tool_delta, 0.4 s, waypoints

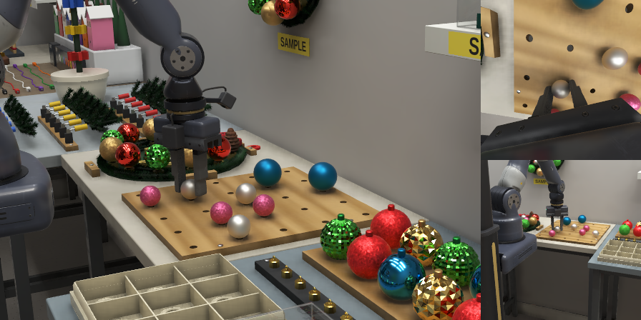R -101 399 1302, 1 100 0, 80 -1 -61, 34. Base. Camera 423, -1 26 96, 100 4 0

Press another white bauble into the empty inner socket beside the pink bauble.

R501500485500500500496 B500500500
